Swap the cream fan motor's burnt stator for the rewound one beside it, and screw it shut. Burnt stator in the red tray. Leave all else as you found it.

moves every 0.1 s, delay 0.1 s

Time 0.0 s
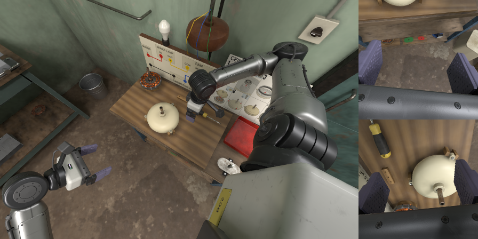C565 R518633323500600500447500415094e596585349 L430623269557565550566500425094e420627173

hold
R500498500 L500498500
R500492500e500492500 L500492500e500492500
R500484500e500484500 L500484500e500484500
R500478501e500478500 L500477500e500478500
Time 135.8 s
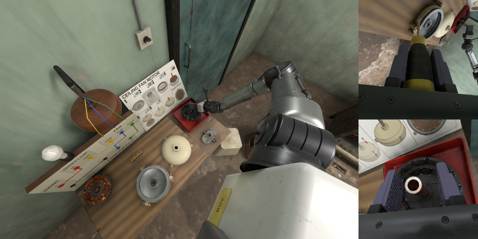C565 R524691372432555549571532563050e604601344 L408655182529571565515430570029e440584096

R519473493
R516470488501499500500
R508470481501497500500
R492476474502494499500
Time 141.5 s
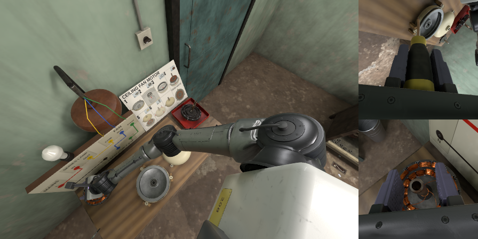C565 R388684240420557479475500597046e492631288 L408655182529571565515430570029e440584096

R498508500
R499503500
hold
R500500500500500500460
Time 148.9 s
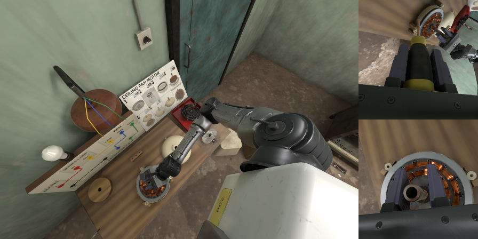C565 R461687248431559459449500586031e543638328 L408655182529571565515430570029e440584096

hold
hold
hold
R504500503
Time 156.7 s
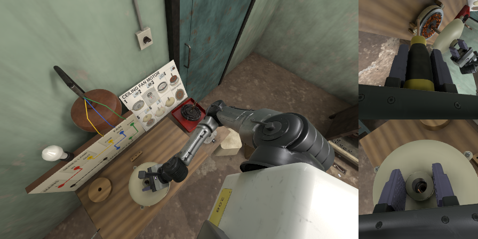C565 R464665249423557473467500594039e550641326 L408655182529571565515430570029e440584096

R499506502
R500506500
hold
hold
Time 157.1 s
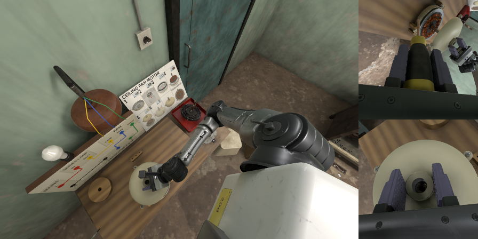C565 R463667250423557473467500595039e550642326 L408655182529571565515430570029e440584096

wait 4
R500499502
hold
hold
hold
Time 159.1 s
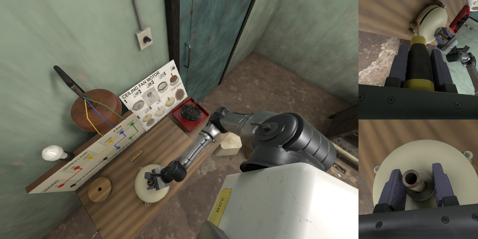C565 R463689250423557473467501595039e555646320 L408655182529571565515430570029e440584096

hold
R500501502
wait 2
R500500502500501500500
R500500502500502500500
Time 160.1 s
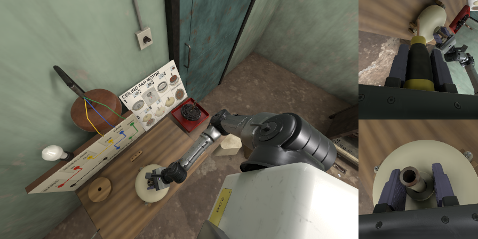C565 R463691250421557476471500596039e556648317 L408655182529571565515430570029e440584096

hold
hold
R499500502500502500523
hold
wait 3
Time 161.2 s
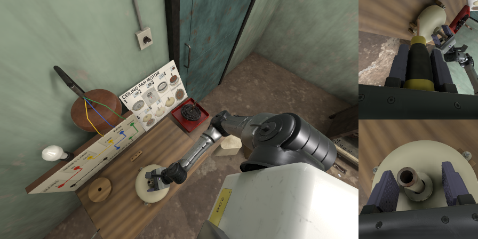C565 R463691250421557478474500597062e557648316 L408655182529571565515430570029e440584096

R507496502
R515491504
R523487506
R528484509500499500503 L502500501
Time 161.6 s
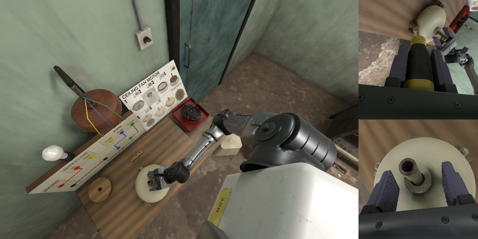C565 R467688251421557478474500597062e560648318 L408655182529571565515430570029e440584096

R529483513499498501500 L509498507495496498500
R528484518498496503507 L519497515489492496500
R525487524497494506500 L530495524484490497500
R523489528496492508500 L538495530482490499500
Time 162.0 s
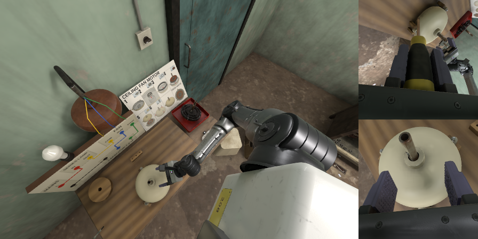C565 R479682258420554474470501595069e570641326 L413654186527576559507437578029e440583096

R522490531495491509506 L542495533481490501500
R521491532495491509500 L543496536481490502500
R521491533495491510506 L545497537480489503500
R523490535494490510500 L548500541479487505500
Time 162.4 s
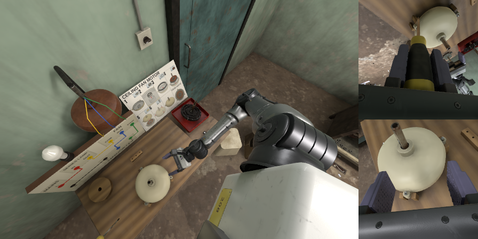C565 R488678271418542461458503591079e585629334 L431652201519590539496461592029e436591102

R526490537494489510506e547487485 L551501544478486506500e475562575
R527490539494488511500e540488485 L551504545479485507500e479561592
R526488540494488512505 L548508542480485507500e490555597
R525488538494489512500 L536516531485485505500
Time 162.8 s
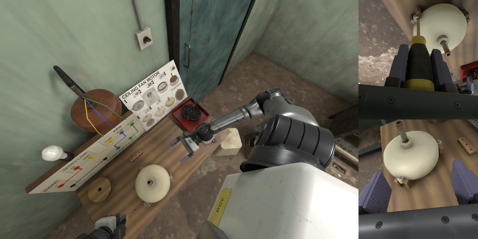C565 R499673287421525444443503582091e603623330 L452653219505599512479489597029e426615131

R524489535495490511500 L522521519491485503500
R518492526496492508500 L510523506496484501500
R511494517497495506500 L503519501499485500500
R505496509498497503500 L499512500500490500500
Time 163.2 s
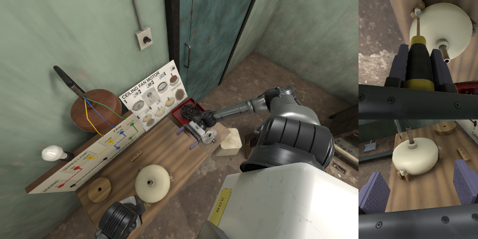C565 R508669300427511433433500574092e609618330 L461662226500600500458500591029e429629152

hold
hold
hold
hold
hold
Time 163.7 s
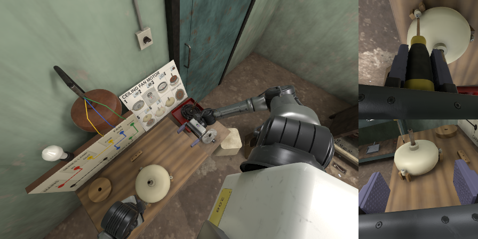C565 R509669302428509432431500573092e609617330 L460664226500600500453500588029e431631151

R500500499
R500501499
hold
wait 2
L500502499500522500500
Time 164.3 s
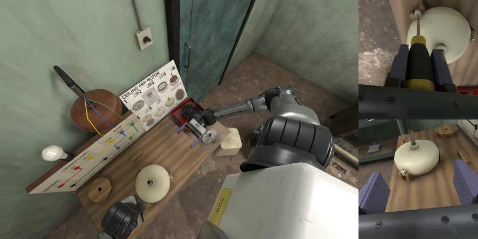C565 R509669301428509432431500573092e609617330 L460664226500600500453500588029e431631151

L500503498500544500500
L499503498499554500500
L500502499499554500500e482480506
L501501500500554500500
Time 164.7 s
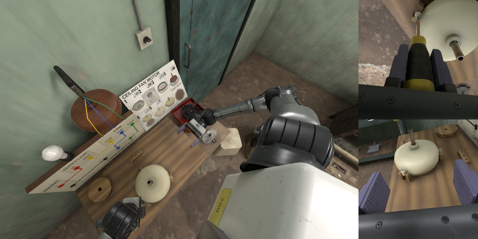C565 R509669301428509432431500573092e609617330 L460665225500600500501500600029e427626151

L500501500501550500500
L500505500500532500500
L500509499500512500500
L500507500
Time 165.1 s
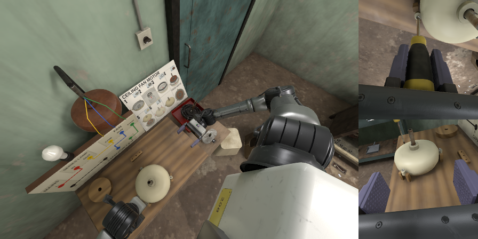C565 R509669301428509432431500573092e609617330 L460666225500600500563500578029e421620154

L500503500500500500500
hold
hold
L500503500500507500500
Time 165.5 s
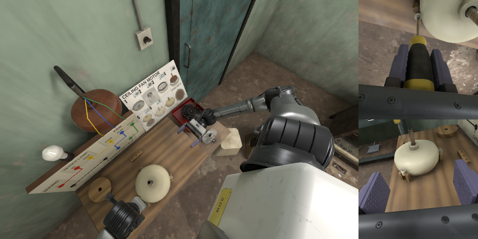C565 R509669301428509432431500573092e609618330 L460667225500600500564500577029e421620154

L500503499500518500500
L500503499500535500500e490487505
L500503499500551500500
L500503500500559500500
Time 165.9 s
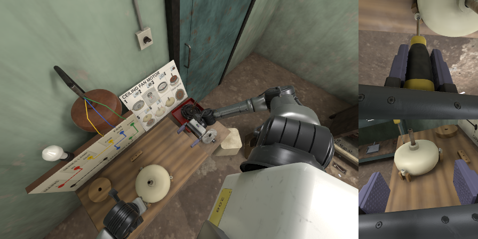C565 R509669301428509432431500573092e609618330 L460667225500600500582500557029e419617155

L500503500500561500500
L500503500500562500500e488478512
L500503500501562500500
L500503500501561500500
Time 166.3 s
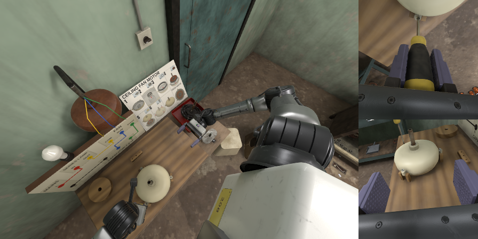C565 R509669301428509432431500573092e609617330 L460667225500600500596500473029e414608159

L500503501500561500500e490479515
L500503501500561500500
L500503501500562500500
L501503501501562500500e492477517
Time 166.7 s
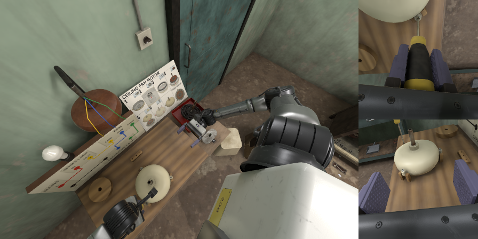C565 R509669301428509432431500573092e609618330 L460667225500600500540499408029e410599165

L501503501501561500500
L501503501500561500500
L501503501500561500500e496475524
L501503501500562500500
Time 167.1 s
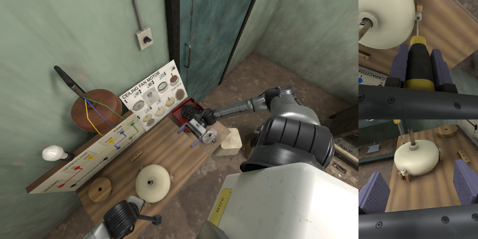C565 R509669301428509432431500573092e609618330 L460667226500600500454500411029e407589172

L501503500501561500500
L502503500501561500500e501475527
L502502500500557501500
L501498501500537501500e502485516
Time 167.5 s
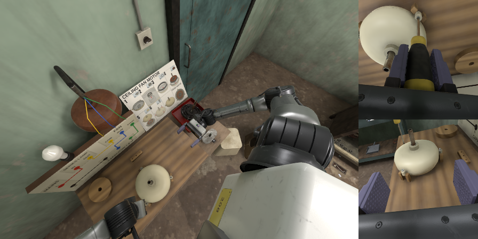C565 R509669301428509432431500573092e609617330 L460667226500600500402500480029e406578182

L501495500500511500500e500501496
L500494500500479500500e498527470
L500497500500454500500e499539462
L500500499500442500500
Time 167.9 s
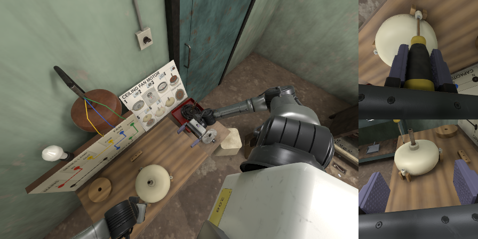C564 R508670301427509433432500574092e608619329 L458667227500600500400500501029e403580183

L500500500501440500500
L499500500501441500500
L499500499500441500500e505521483
L500501499500441500500
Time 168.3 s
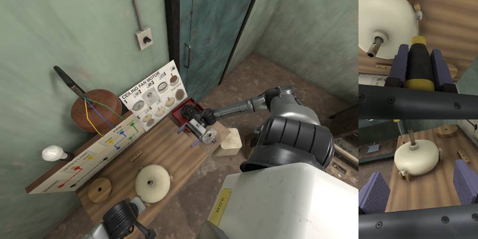C565 R509669301428509432431500573092e609617330 L460666226500600500435500424029e407592170

L500500500500440500500
L500500499500440500500
L500500499500440500500
L501500499500441500500e509519488
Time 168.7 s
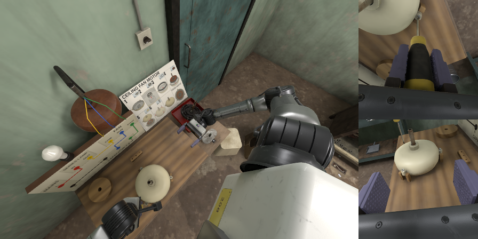C565 R509669301428509432431500573092e609617330 L460666225500600500516500401029e410601163

L501500500500441500500
L501500500500440500500
L501501500500440500500
L501500499500442500500e508514493
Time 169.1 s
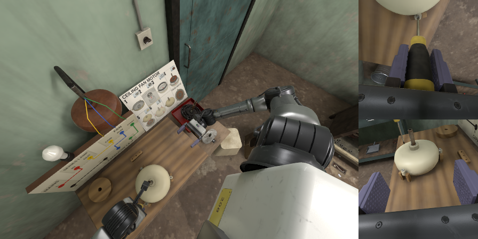C564 R508671301427509433432500574092e608619329 L458667226500600500579500438029e412611159

L500500500500443501500
L500500501500443501500e509515494
L501500500500441500500
L501500500500440500500
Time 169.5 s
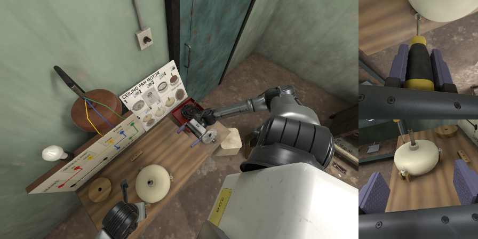C565 R509669301428509432431500573092e609617330 L460666225500600500596500529029e419616155

L500500500500440500500
L500500501500440500500
L501501501500443500500e515518495
L501504501500462500500
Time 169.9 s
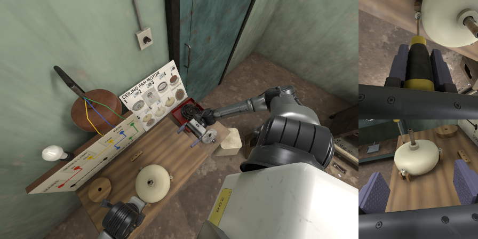C565 R509669301428509432431500573092e609618330 L460666225500600500539500592029e426625151

L500507500500485500500
L499506500
hold
hold
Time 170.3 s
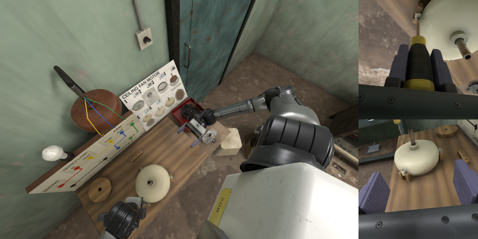C565 R509669301428509432431500573092e609617330 L460667226500600500506500600029e428628151

L501503500500525500500
L500503499500549500500
L500503499500560500500
L500503499500560500500
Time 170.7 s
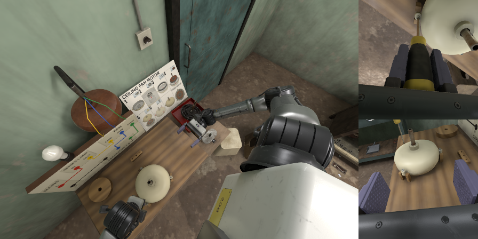C565 R509669301428509432431500573092e609618330 L460667226500600500538500592029e426625152

L500503499500561501500e483478509
L500503499500561500500
L499503500500561500500
L499503500500561500500
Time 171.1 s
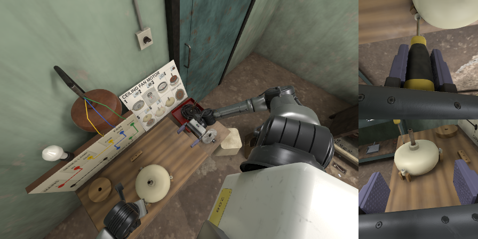C565 R509669301428509432431500573092e609618330 L460667225500600500591500541029e419617155

L500503500500561500500e487479511
L500503500501561500500
L500503500501561500500
L500503500500561500500e489478514
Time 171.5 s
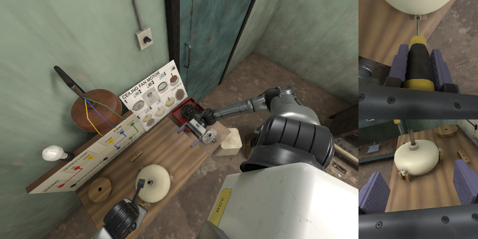C565 R509669301428509432431500573092e609618330 L460667225500600500585500447029e414608159

L500503501500561500500
L500503501500561500500
L500503500501561500500
L500503500501561500500e494477518
